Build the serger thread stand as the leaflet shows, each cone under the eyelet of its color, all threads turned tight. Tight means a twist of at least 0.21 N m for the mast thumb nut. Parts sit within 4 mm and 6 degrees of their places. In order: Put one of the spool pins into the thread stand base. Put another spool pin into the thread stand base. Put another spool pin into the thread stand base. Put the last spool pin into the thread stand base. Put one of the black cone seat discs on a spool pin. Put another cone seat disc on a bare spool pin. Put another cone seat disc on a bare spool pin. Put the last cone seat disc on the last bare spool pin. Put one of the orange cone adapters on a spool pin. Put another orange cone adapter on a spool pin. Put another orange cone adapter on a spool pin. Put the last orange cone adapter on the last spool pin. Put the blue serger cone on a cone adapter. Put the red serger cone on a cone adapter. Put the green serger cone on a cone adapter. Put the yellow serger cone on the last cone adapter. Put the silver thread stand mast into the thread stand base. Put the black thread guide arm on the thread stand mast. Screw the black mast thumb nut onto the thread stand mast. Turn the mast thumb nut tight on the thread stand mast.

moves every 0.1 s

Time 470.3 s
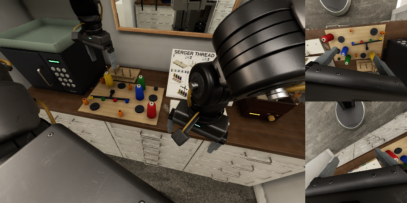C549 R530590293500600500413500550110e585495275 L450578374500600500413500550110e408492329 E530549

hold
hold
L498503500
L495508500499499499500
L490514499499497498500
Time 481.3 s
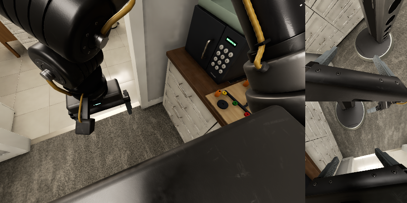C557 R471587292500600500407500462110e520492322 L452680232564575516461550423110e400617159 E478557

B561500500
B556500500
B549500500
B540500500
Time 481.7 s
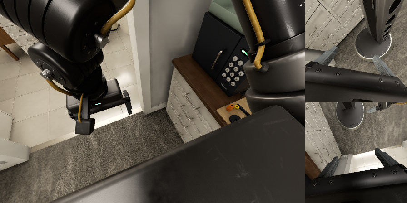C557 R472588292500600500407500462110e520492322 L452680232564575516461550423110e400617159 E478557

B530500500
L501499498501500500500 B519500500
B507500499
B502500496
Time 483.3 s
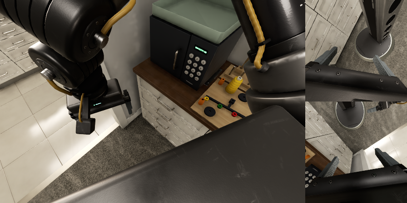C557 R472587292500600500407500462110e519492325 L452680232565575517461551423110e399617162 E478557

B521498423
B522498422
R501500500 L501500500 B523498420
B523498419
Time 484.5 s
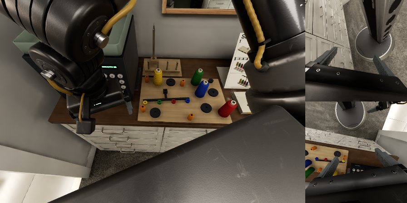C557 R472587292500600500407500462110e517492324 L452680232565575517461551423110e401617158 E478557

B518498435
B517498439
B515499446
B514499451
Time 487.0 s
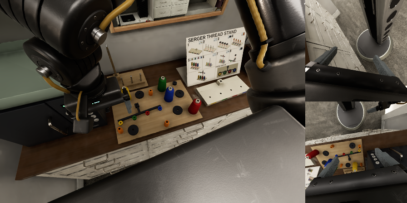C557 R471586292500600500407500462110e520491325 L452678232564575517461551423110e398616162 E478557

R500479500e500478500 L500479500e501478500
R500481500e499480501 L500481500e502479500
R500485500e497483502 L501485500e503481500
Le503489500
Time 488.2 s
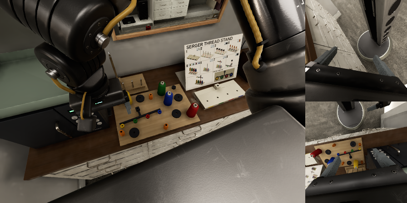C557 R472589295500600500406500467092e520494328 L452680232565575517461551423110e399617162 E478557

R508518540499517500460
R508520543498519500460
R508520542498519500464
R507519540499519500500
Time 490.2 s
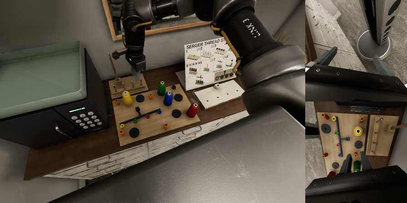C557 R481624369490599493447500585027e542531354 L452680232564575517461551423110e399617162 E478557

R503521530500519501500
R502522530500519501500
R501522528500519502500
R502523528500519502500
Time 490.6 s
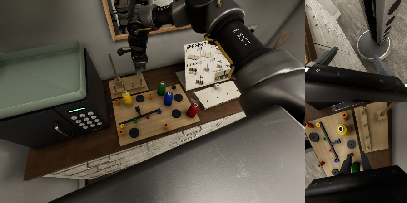C557 R482633381487599496472500596027e541540355 L452680232564575517461551423110e399617162 E478557

R502524527500519502500
R502524525500518501500
R501523520501515501500
R500516513501510501500
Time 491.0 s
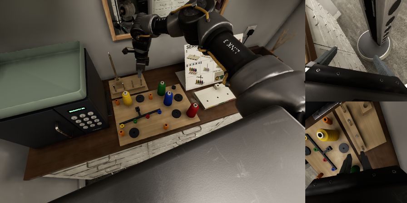C557 R483643391485599499496501600027e537550354 L451680232564575517461551423110e399617162 E478557

R500507506501505501500
hold
hold
hold
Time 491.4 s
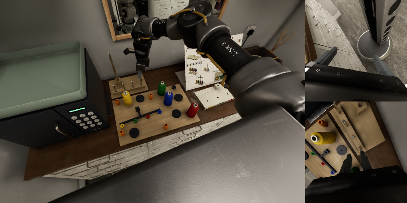C557 R483645393484599500501500600027e537552354 L452680232565575517461551423110e399617162 E478557

R500508507500504500500
R500518512500509500500
R499528512500511501500
R499531509500510501500
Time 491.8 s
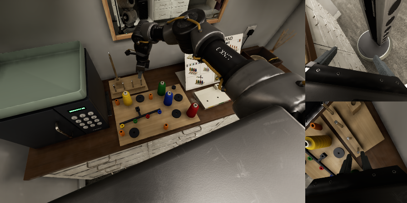C557 R483651397483599502511500599027e534558353 L452680232565575517461551423110e399617162 E478557

R500532504500506501500
R501529501
R501523500
R500517500
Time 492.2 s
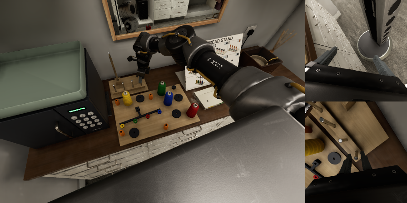C557 R483663398483598502516500599027e529568350 L452680232564575517461551423110e399617162 E478557

R499509500
hold
hold
R501500500500500500473
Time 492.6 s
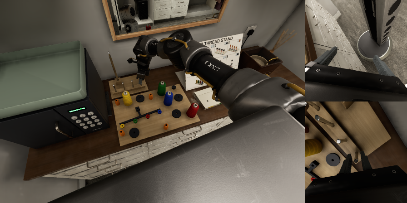C557 R483665398483598503516500599027e528570349 L452680232565575517461551423110e399617162 E478557

hold
hold
hold
hold
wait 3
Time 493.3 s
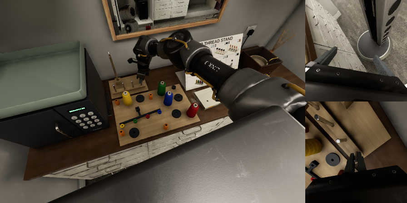C557 R483665398483598502516500599009e528570349 L452680232565575517461551423110e399617162 E478557

R500488500
R500476500
R505464500500502500500
R511460499500503500500
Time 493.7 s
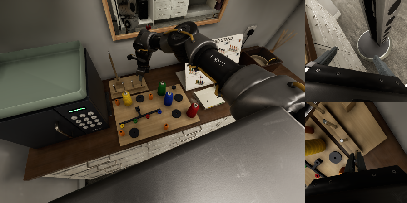C557 R483657398483598503517500599009e533563352 L452680232565575517461551423110e399617162 E478557

R524458498500504500500
R537460498499506500500
R547468497499507500500
R552475497499507500500
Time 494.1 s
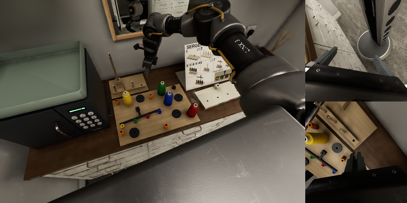C557 R494643397483598504523500597009e552550357 L452680232565574517461551423110e399617162 E478557

R556481497499508500500
R556486497499509500500
R558490497500509499500
R558492498500509500500
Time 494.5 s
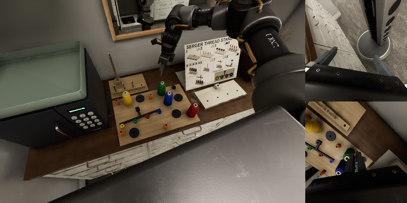C557 R516636396484598506535500594009e576545356 L452680232565575517461551423110e399617162 E478557

R557494498499509500500
R558497498499509500500
R558499499500509499500
R558500499500509500500e541498483
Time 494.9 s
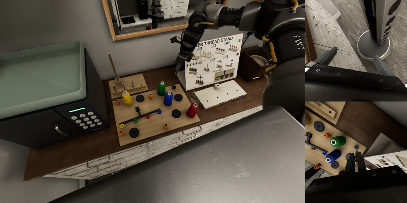C557 R543634395485598508548500588009e596544351 L451680232565575517461551423110e399617162 E478557

R558501499500510500500e541498481
R558502499500510500500e539500480
R558504500500510500500
R558506501500510499500
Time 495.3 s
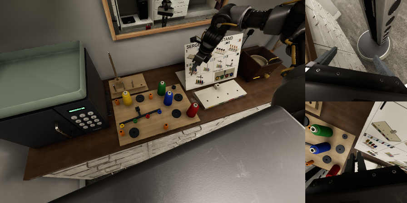C557 R567634395486598510559500580009e612544343 L451680232564575517461551423110e399617162 E478557

R558508501500510499500
R557508502500510500500
R557510503500511500500
R557512504500511500500
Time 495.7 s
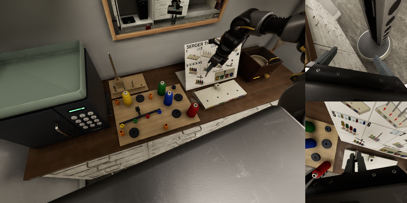C557 R587637396487598512569500572009e622547335 L452680232565575517461551423110e399617162 E478557

R556515506500511500500
R554516507500510500500
R555518505500511499500
R555519502501511499500
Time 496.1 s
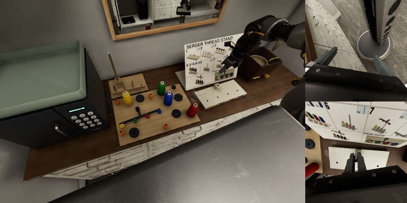C557 R613644398489599513580501559009e625551333 L451680232564575517461551423110e399617162 E478557

R554520495501511499500
R554519489500511499500
R553518483500511500500
R549517480501511500500
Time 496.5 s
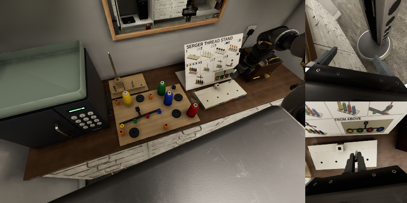C557 R635652395492599515589500546009e629556329 L451680232564575517461551423110e399617162 E478557

R542514477501510500500
R531510479500508500500
R517505486500505500500
R506502495
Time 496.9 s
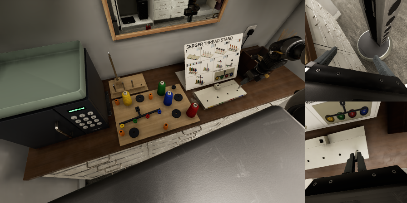C557 R648657387493598516593500536009e634558323 L451680232564575517461551423110e398617162 E478557

hold
hold
hold
hold
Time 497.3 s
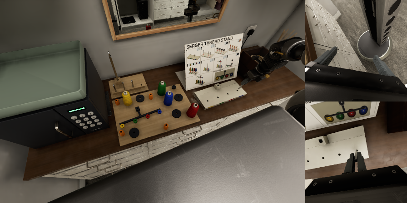C557 R649657387494598516594500535009e634558323 L452680232565575517461551423110e399617162 E478557

R500506499
R500512499
R500514499
R500512500
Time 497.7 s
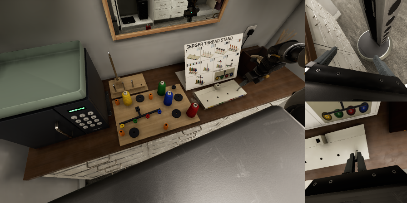C557 R649660387493598516594500535009e633560324 L451680232564575517461551423110e399617162 E478557

R500512500
R500512499
R499507499
hold
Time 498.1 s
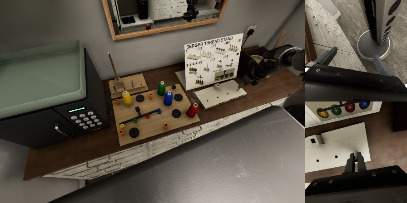C557 R648666386494598516594500535009e632563325 L451680232564575517461551423110e399617162 E478557

R500500500
hold
hold
R500500500500500500511
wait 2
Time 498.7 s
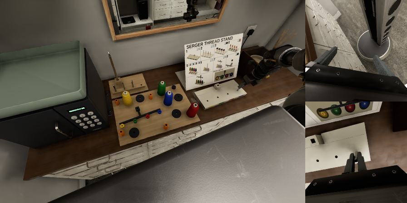C557 R649666386494598516594500535010e632563325 L452680232564575517461551423110e399617162 E478557

hold
hold
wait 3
R500486500e504488499
R499472500
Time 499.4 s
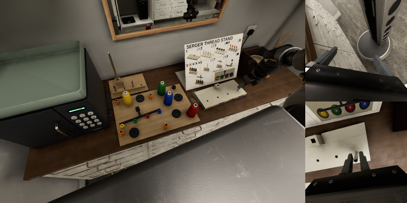C557 R649664386494598516593500535020e632562325 L451680232564575517461551423110e399617162 E478557

R492462501499503500500
R483461501497507499500
R468466505495512499500
R456475507494516499507
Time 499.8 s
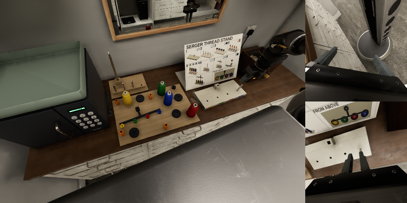C557 R642649388496599514596500527020e635554323 L451680232564575517461551423110e399617162 E478557

R447482508493518499500
R445486507493519499500
R444489507493518500500
R444491506494518500500
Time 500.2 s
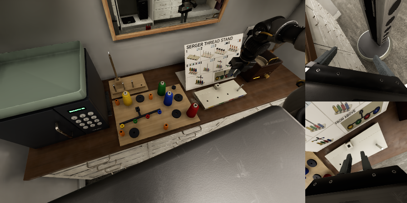C557 R620643390499600506600501501027e628551330 L452680232564575517461551423110e399617162 E478557

R445493505494518500500
R444494504494518500500e470496526
R443494505494518501500e467494526
R442495505494518501500e464494526
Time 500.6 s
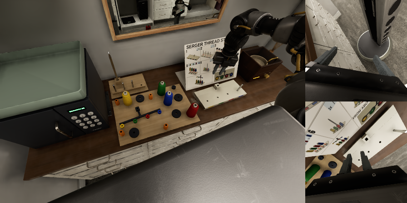C557 R597640392499600498597500475027e616550340 L451680232564575517461551423110e399617162 E478557

R443496504495517501500e464493522
R442496503495517501500e462493521
R443497502495517501500e463496520
R442498502495517502500e461497517
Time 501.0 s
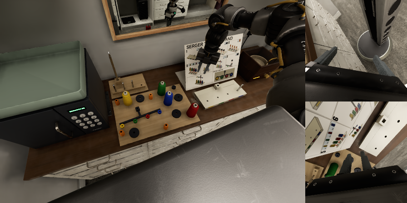C557 R574639394497600491588499453027e601548349 L451680232564575517461551423110e399617162 E478557

R443499502496517502500e464501514
R442498501497516502500e466502512
R443499499497516502500e467504509
R443500498497516503500e468502508
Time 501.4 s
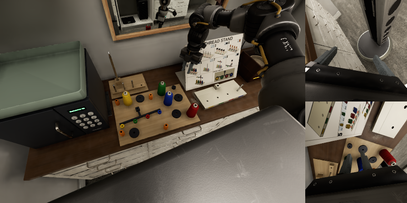C557 R553639394492599488577498436027e586548354 L452680232564575517461551423110e399617162 E478557

R443501497497516503500e468504506
R442500497497516503500e467505506
R442501496498515503500
R442503496498515503500
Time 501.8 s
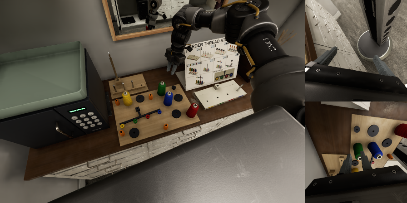C557 R527639393485598486558497419027e573551357 L452681232564575517461551423110e399617162 E478557

R442504497499515504500
R442504497499515504500
R442505498499515504500
R443508499499514504500
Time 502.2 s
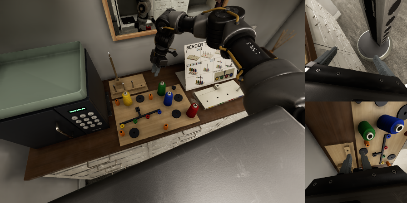C557 R503641392477597488539498408027e559556357 L452681232564575517461551423110e399617162 E478557

R443510500500514504500
R445511500500513504500
R453512501500512504500
R463512502500509503500
